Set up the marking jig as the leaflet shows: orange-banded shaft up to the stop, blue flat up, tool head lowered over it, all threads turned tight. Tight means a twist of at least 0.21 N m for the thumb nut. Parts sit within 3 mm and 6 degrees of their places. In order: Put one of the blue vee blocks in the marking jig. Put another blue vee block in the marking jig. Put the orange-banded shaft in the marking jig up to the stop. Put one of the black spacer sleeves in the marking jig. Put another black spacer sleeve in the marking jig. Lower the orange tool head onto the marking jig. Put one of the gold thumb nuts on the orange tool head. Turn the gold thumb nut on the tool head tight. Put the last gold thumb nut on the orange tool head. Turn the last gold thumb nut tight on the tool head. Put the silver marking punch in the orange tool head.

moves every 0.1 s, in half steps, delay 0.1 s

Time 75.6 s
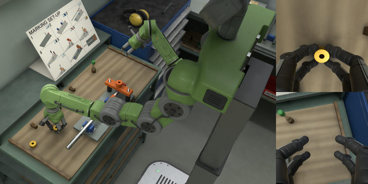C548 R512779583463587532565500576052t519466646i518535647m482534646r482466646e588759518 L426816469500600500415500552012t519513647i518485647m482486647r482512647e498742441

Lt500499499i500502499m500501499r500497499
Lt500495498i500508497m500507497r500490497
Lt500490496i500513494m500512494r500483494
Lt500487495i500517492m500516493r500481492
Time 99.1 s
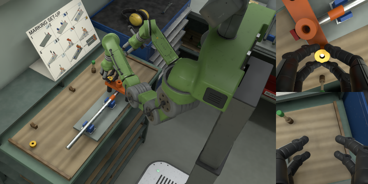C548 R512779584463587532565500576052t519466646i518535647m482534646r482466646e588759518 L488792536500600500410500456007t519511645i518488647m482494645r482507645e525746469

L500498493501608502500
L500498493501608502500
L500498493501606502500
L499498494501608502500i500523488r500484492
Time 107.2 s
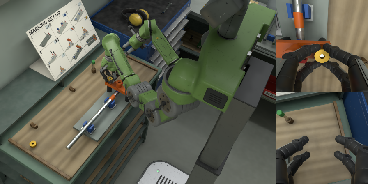C548 R512779584463587532565500576052t519466646i518535647m482534646r482466646e588759518 L489792536500600500414500550003t520509646i518489646m482493645r482508645e525744469

L500498496503608501500
L500496496500608500500t498488494i501521490m501515493r501485493
L500496496500606500500
L500498496500606500500
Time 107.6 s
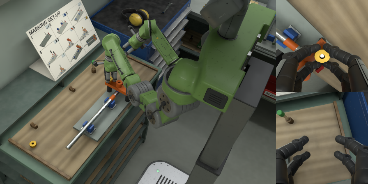C548 R512779583463587532565500576052t519466646i518535647m482534646r482466646e588759518 L489792536500600500487500599004t520509646i518489646m482493645r482508645e526742469

L500498496503608501500
L500498496503608501500
L501498497500606500500t498487494i501521490m501514493r501485493
L501498497500608500500i501521490m501514493r501485493
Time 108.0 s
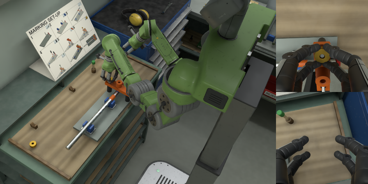C548 R512779583463587532565500576052t519466646i518535647m482534646r482466646e588759518 L489792536500600501564500577004t520509646i518489646m482493645r482508645e526740468

L501498497500608500500i501521490m501514493r501485493
L501498497500606500500i501521490m501514493r501485493
L501498497500600500500i501521490m501514493r501485493
L501498497502562499500i501521489m502514493r501485493
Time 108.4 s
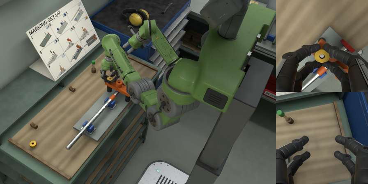C548 R512779583463587532565500576052t519466646i518535647m482534646r482466646e588759518 L488792536500600500600500508004t520509646i518489646m482493645r482508645e526736468

L501496497502522499500i502521489m502514493r502485493
Lt498489495i502518491m502511495r502488495
Lt498491496i502515493m502508496r502492496
Li502515493m502508496r502491496
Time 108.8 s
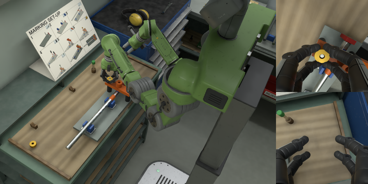C548 R512779583463587532565500576052t519466646i518535647m482534646r482466646e588759518 L488792536501600500599499489004t520509646i518489646m482493645r482508645e526735468

Li502516492m502508496r502491496
L503496498i502516492m502508496r502491496
Li502517492m502509496r502491496
Li502517492m502509496r502492496
Li502517492m502509496r502492496
Li502517492m502509496r502492497
Lt498490495i502518491m502510495r502491496
Lt499495498i501509496m501505498r501495498
L502494499500498500500t501500500i500501500m500501500r500499500
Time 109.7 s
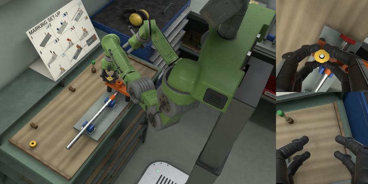C548 R512779583463587532565500576052t519466646i518535647m482534646r482466646e588759518 L488792536501600500599499489004t519509646i518489646m482492645r482508645e526735468

Lt500501500i500499500m500499500r500501500
L502492499501498502500t500502500i500499500m500498500r500502500
L502490499501472502500t499502499i500499499m500498499r500502499
L501490497500426500500t499503499i500498499m500498499r500503499
